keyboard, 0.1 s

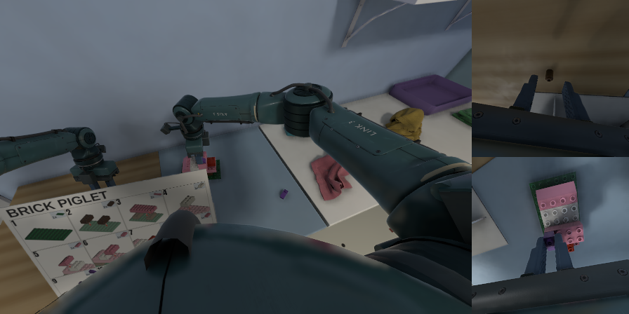R -130 497 410, 0 100 1, -13 -1 99, 14. L -436 548 295, 3 94 -34, 100 -2 3, 40. Base. Head -15 50. Camera 1365, 0 77 64, 100 0 0

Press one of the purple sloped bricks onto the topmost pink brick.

R> f3 x14
